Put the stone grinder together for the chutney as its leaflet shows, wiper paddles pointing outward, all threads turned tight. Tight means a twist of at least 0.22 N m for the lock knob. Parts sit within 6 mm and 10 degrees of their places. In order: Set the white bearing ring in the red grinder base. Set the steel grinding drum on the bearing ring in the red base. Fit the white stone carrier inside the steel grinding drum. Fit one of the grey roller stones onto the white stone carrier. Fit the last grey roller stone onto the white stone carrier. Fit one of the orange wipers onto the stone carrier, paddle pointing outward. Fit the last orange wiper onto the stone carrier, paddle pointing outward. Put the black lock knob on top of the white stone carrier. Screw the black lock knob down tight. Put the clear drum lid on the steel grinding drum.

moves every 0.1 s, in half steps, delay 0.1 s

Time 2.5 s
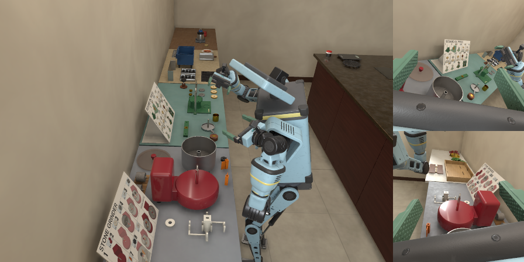C534 R536689636482506402409462515110e593739721 L544672515438508578574473562110e569743462

R481500506502510512500
R475498507503514516500
R469496508505516517500
R465496510506518521500
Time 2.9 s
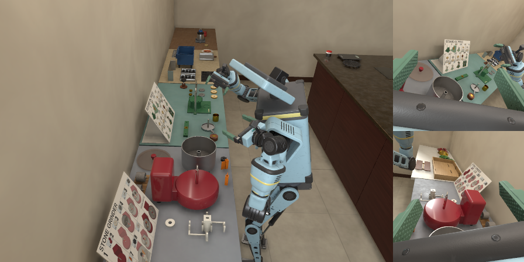C534 R531689637472506404415453522110e593739721 L544672515438508578574473562110e569743462

R462494515507520525500
R460492517509522527500
R457488520510524531500e505488507
R456484524510526535500 L500500500
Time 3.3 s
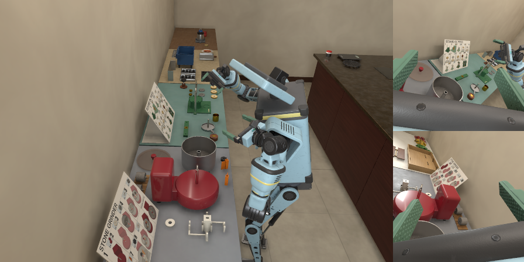C534 R522688640456504410430436531110e593738722 L544672515438508578574473562110e569743462

R456482528513528538500
R457478532516530542500
R459472534518530543500e506488509
R464466535521530547500e508486509
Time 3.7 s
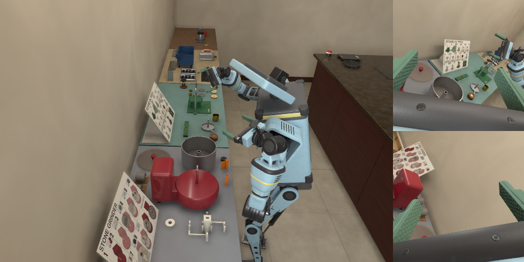C534 R513683647438497422460415535110e594737723 L544672515438508578574473562110e569743462

R468462538521532549500e507490507
R473458540524532553500e507492507
R478456536528532554500e505492507
R488448535531532557500e505490507
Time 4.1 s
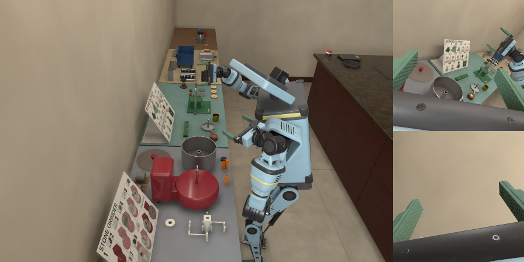C534 R506676654426485435498403525110e596734724 L544672515438508578574473562110e569743462

R497446531533532559500e507490507
R505446528535532561500e507492507
R514444522540532562500e507492505
R521450514542530562500e507492505
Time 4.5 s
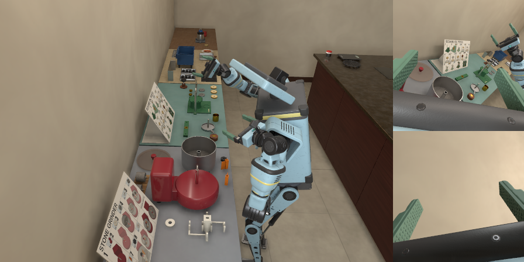C534 R506663661423462448550414490110e597732726 L544672515438508578574473562110e569743462

R529450505544530565500e507490505
R536458496546530565500
R543462488550528564500
R545474480552528564500
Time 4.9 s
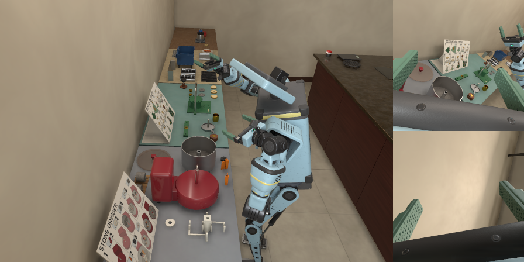C534 R513652662435444448576457452110e599730727 L544672515438508578574473562110e569743462

R548484473553528566500
R547496465555526565500e505494505
R543506460556524563500e505490505
R541520458558522561500e507490505
